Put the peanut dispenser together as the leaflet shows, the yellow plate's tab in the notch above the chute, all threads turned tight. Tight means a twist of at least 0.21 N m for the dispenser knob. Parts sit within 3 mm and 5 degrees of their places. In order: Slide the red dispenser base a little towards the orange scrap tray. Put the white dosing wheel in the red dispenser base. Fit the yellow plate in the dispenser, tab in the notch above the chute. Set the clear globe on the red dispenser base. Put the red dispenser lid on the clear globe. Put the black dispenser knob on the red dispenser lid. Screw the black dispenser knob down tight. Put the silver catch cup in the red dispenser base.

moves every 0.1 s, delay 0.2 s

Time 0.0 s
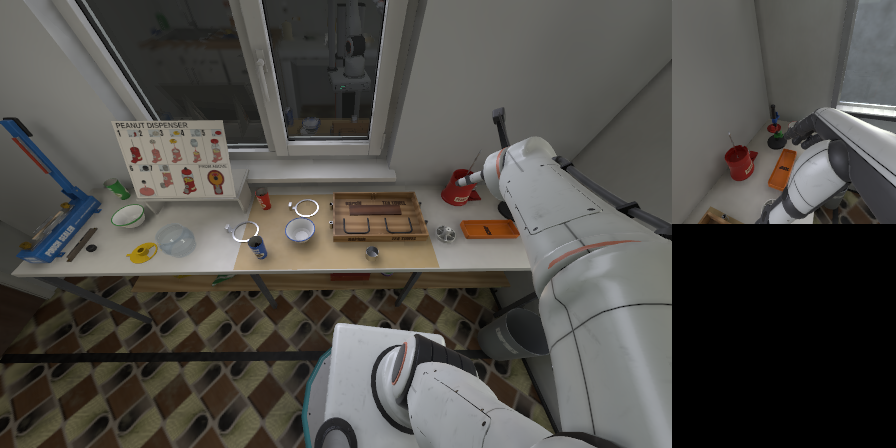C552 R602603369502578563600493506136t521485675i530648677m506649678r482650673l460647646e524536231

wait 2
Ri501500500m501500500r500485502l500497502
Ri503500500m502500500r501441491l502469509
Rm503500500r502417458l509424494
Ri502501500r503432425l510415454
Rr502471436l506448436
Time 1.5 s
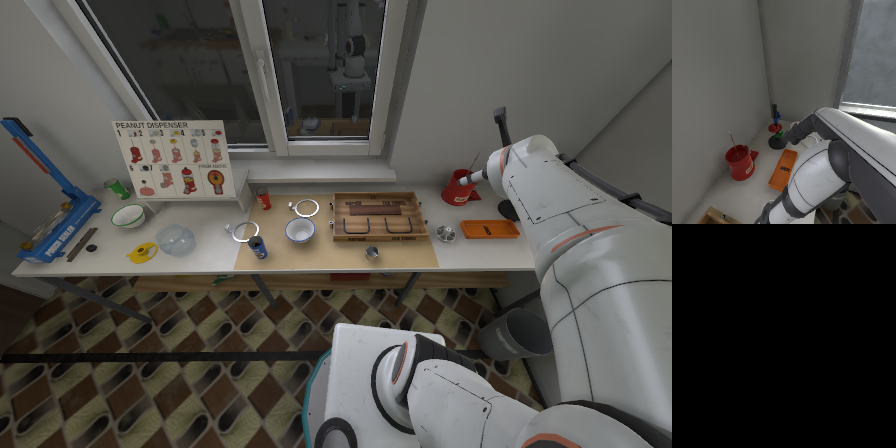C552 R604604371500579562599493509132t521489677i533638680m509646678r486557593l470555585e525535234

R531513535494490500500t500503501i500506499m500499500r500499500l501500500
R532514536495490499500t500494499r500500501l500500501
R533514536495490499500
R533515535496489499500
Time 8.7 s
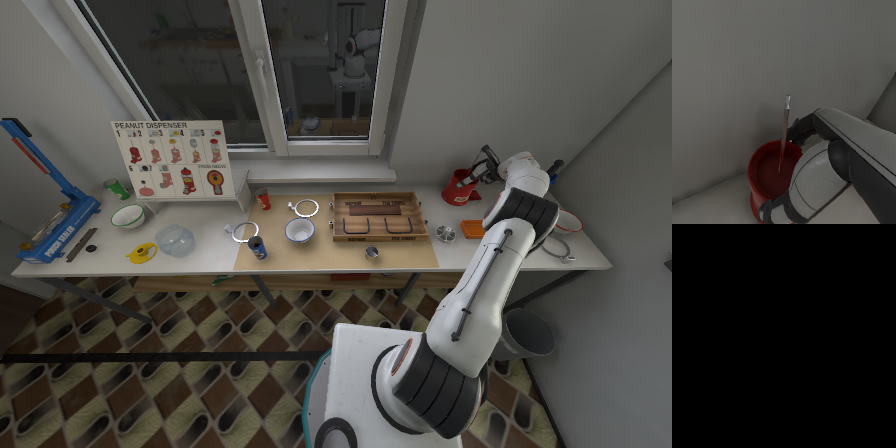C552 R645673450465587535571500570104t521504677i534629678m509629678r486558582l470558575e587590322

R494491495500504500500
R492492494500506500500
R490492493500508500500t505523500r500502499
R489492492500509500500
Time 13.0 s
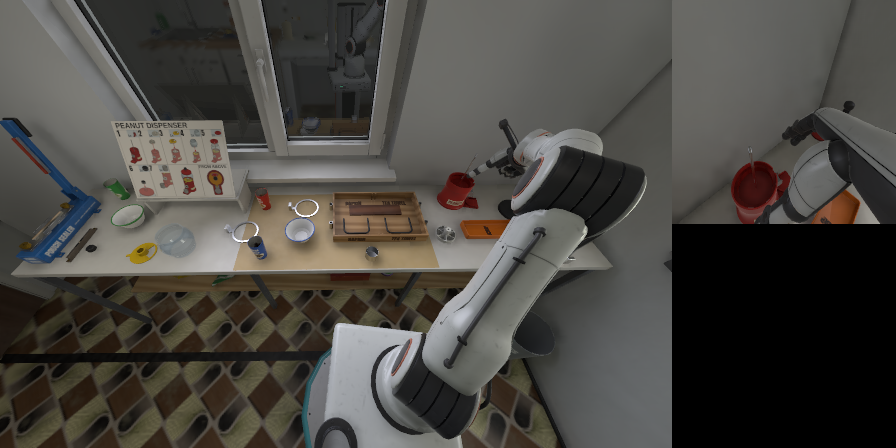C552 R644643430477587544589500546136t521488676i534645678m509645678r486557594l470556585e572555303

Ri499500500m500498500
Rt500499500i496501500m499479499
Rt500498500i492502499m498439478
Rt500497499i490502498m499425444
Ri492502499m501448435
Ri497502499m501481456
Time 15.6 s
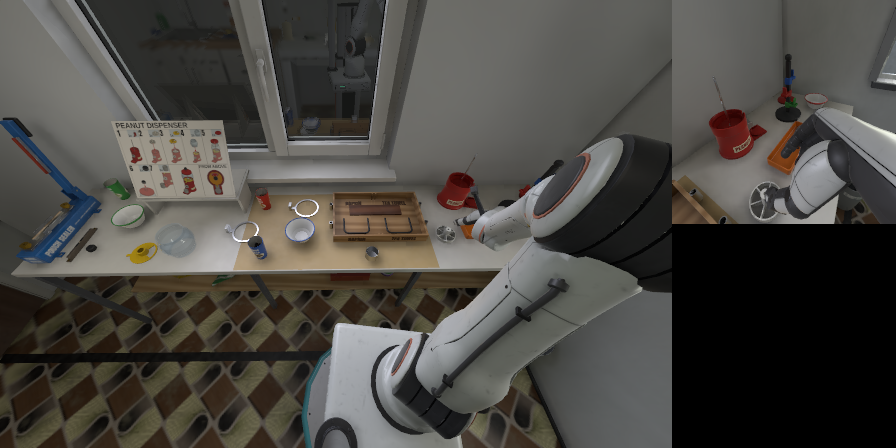C552 R618663382488581557597498523036t521526677i521603678m509561605r486557594l470556585e553536279

R492508486t500503500i500498500m500501500r499500500l500499500
R497503494500500501500t500508499i500495499m500500499r500500499l500500499
Rt499498501i499505501m500500502r500500501l500500501
Rt500499501r500500501
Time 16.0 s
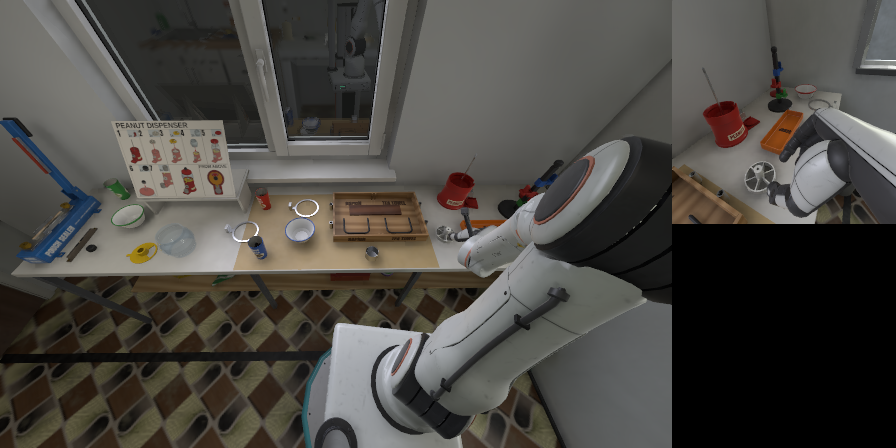C552 R610670369490578562599499517021t522535676i522594677m509561604r486557592l470556584e552535277

Rt500498501
hold
hold
R500500500
hold
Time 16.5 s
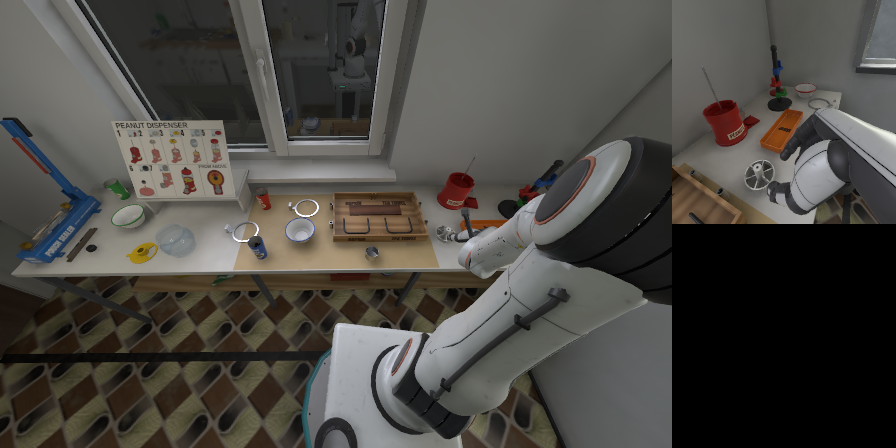C552 R610670369489578562598500517024t521535677i522598678m509561605r486557594l469556585e552535277

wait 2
R502504504
R504509509
R506516516
R508521522
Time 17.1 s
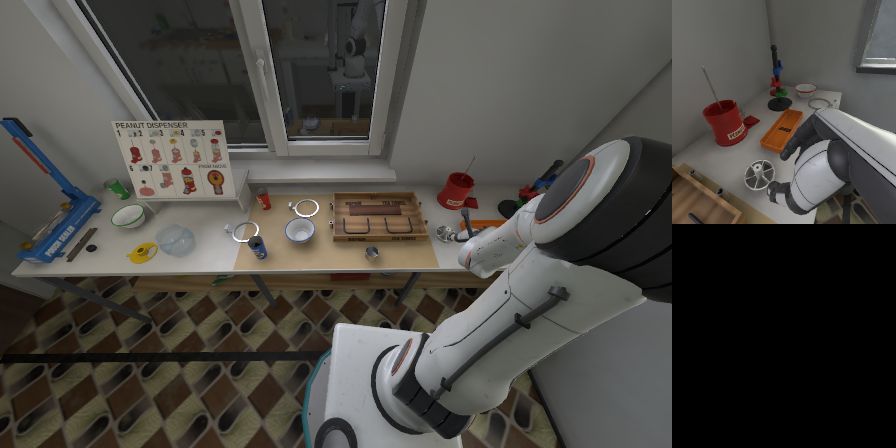C552 R610671370489578562598500517024t521535677i522598678m509561605r486557594l469556585e553536278

R509524526
R509525526
R506523524
R504521521
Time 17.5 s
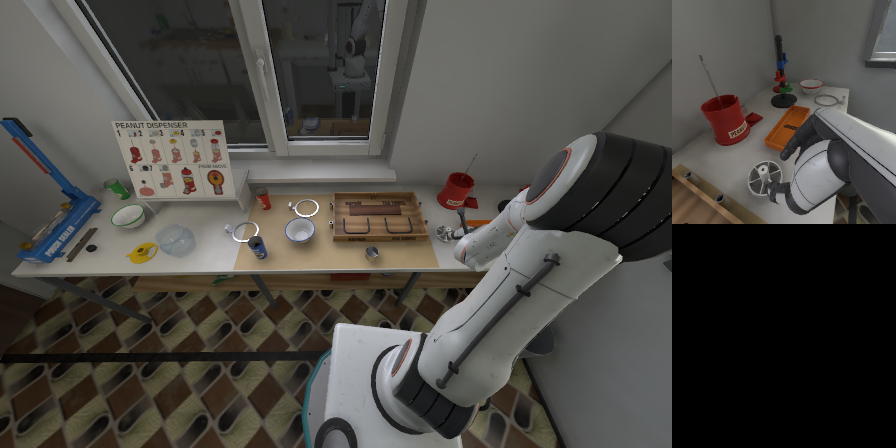C552 R613680379489578562598500518024t521535677i522598678m509561605r486557594l469556585e560542290

R501518516
R499515512
R498509507
R499505504
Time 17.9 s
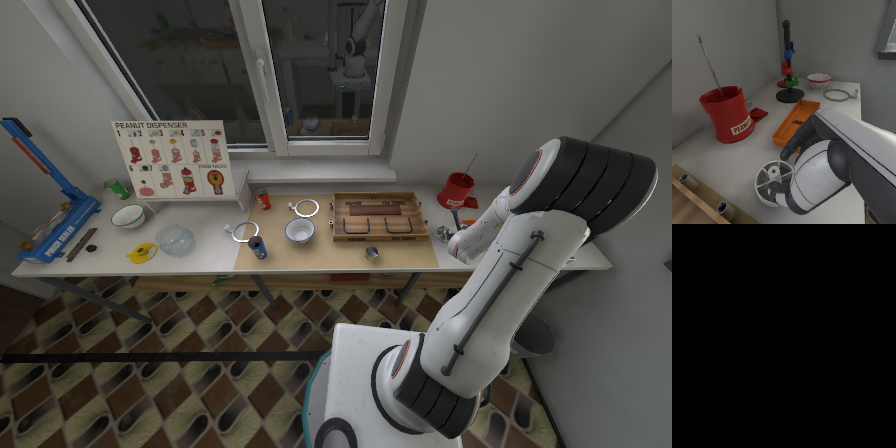C552 R615689387489578562598500518024t521535677i522598678m509561605r486557594l469556585e566550301

hold
hold
hold
hold
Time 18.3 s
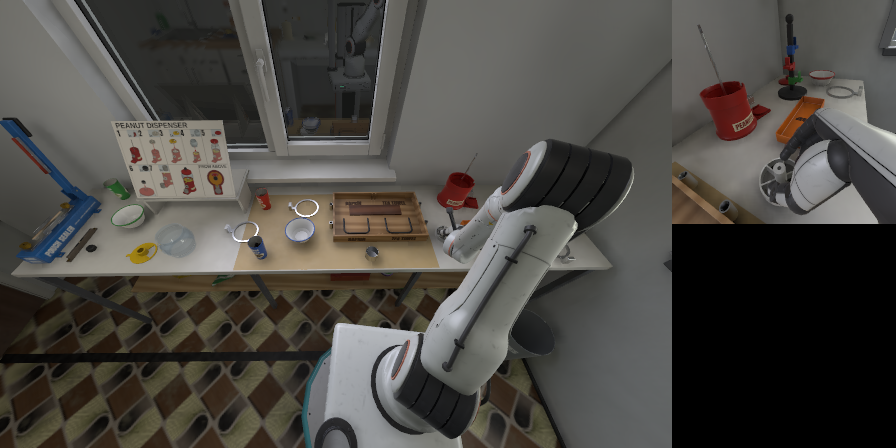C552 R615693391489578562598500518024t521535677i522598678m509561605r486557594l469556585e567552304

R499499499
R499500499t500504500i500496500
R499500499t500506500i500494500
Rt500506500i500494500
Rt500505500i500494500
Rt500505500i500494500
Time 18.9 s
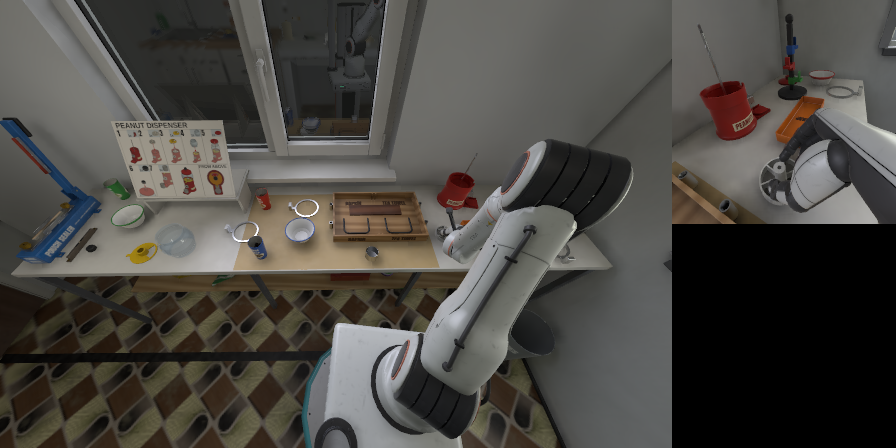C552 R615693391489578562598500517017t521539677i522594678m509561605r486557594l469556585e567552304

Rt500504500i500494500
Rt500505500i501493500
Rt500505500i501493500
Rt500505500i500496500
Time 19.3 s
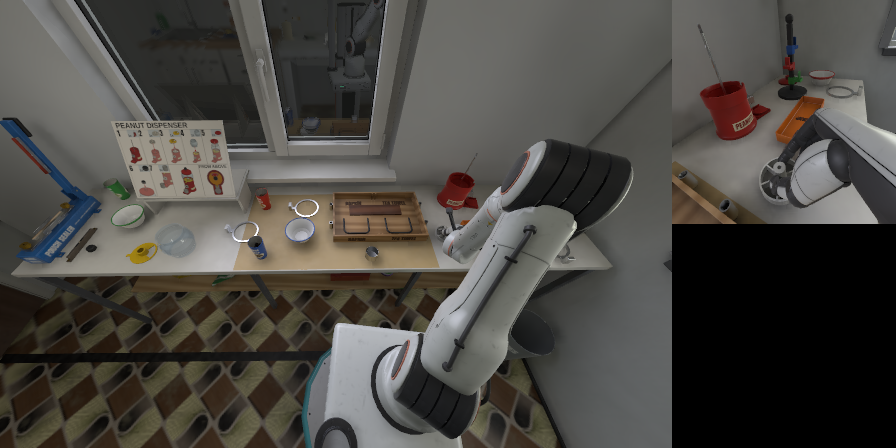C552 R615693391489578562598500517009t522544677i522588679m509561605r486557594l469556585e567552304

Rt500505498i500494498m500500499r500500499l501500499
Rt500510497i501489496m500500496r500500496l501501496
Rt501514495i502485494m500499495
Ri502487495m500500495r500500496l501501496
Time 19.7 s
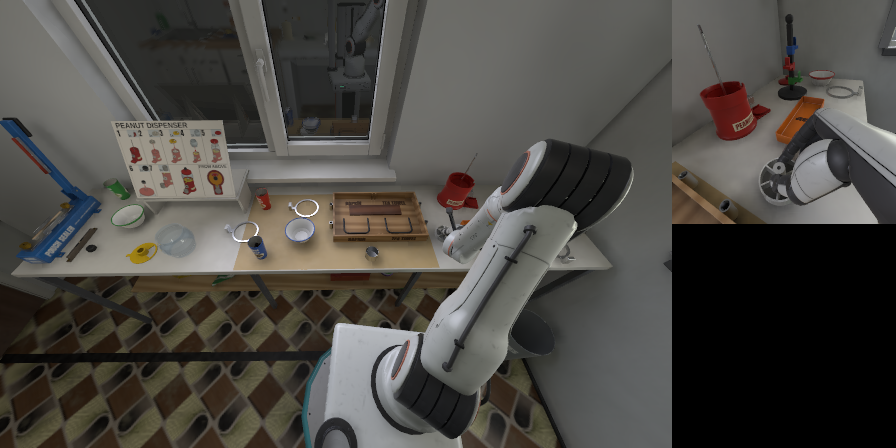C552 R615693391489578562598500517005t521547677i522584679m509562605r486557593l470556584e567552304

R499497499t501515496i502486496m500500495r500500496l501501497
R499494499m500500496r500501496l501501497
R500488500m500500496r500501496l500501497
R500483499t502515496m500500496r500501496l500500497
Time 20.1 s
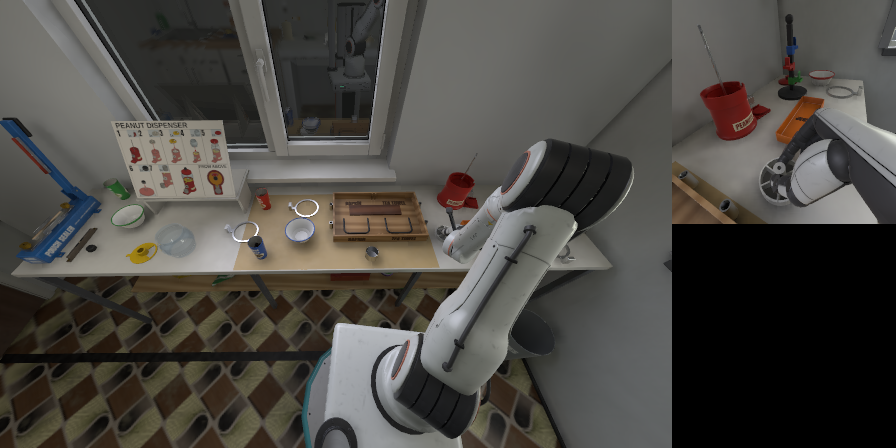C552 R614693390489578562598500517004t521547677i522583678m509562598r486557587l470557579e567552304

R500479499m500500496r500501496l500501497
R499477499m500500496r499501496l500501497
R499481499m500500496r499501497l500501497
R500487499
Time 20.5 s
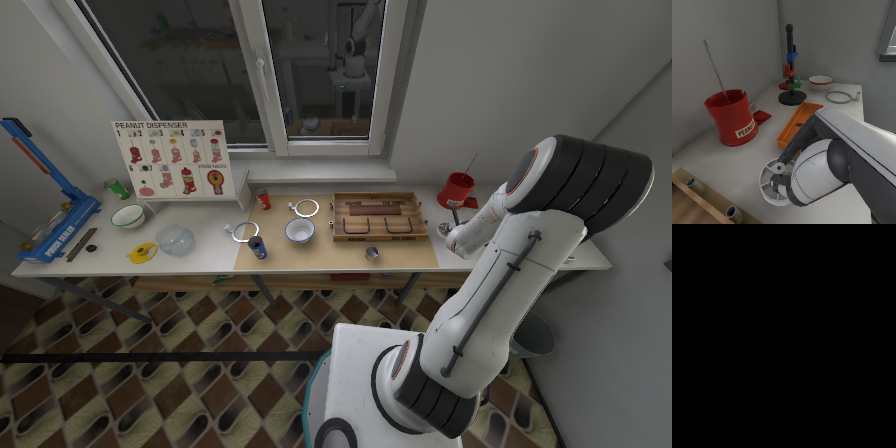C552 R615685391489578562598500517004t521547677i522583679m509562594r486558582l470558575e564548300

R500493500m500501497r500502499
hold
hold
hold
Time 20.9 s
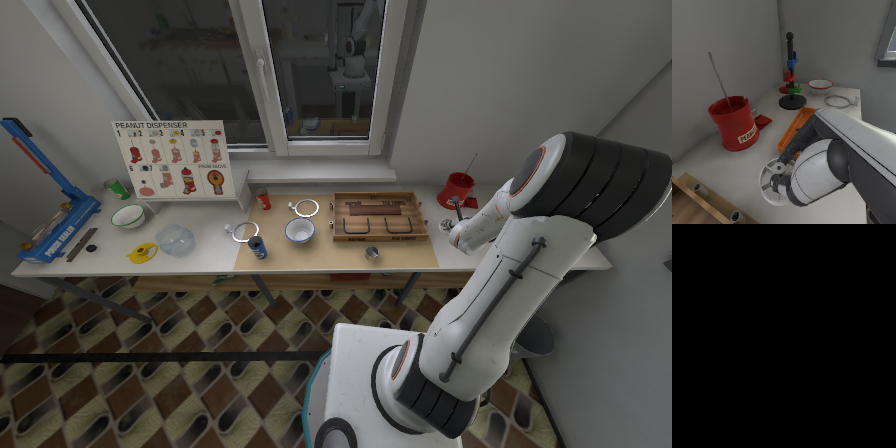C552 R614681391489578562598500517005t521547677i522583679m509563590r486560580l469559572e561545296

R502496501501502500500
R505491503500505500500
R510483508500509500500
R514476512500512500500
R516472515499512500500
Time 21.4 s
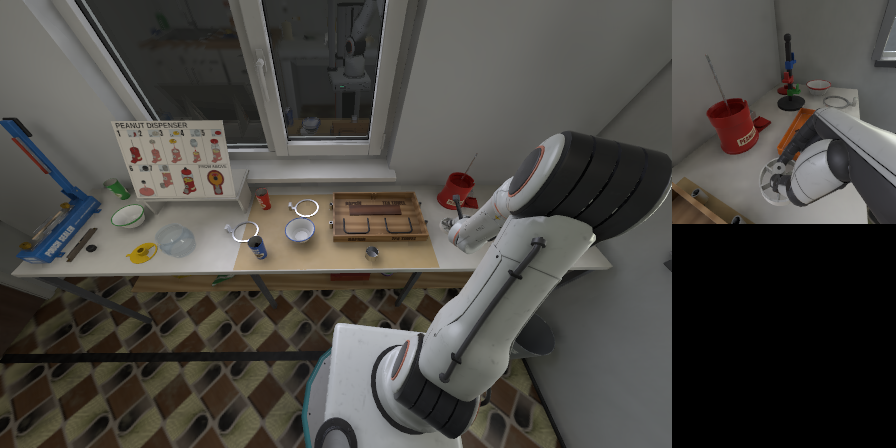C552 R616679391491578562599500514005t521547677i522583679m509563589r486560580l469559572e560545296

R517471516499510500500
R518468518500510499500
R518466518500509499500
R518464519499509500500
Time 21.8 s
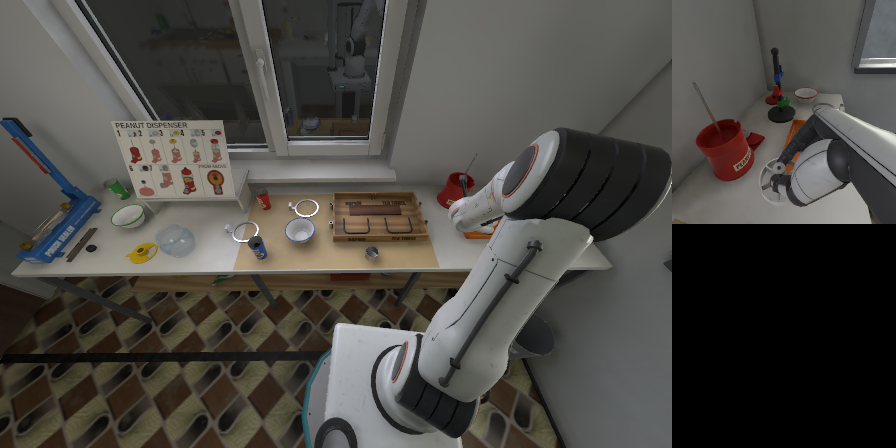C552 R623668398501578563600501497005t521547677i522583679m509563589r486560580l469559572e557543294

R520461520499509500500
R519461521500508500500
R519460521500508500500
R518460521500507500500
